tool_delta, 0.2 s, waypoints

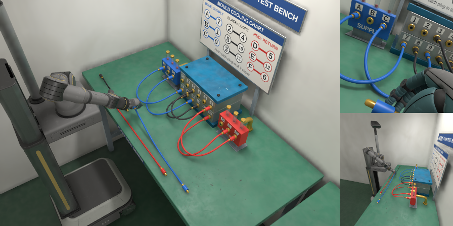R -193 1120 1124, -6 92 39, 95 -7 32, 12, tips 13 26 104, 20 51 105, 5 50 105. Base. Camera 1190, 0 72 69, 100 0 0

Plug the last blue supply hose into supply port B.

R498501500500500500488t501512496i499492497m500496498 B500512500
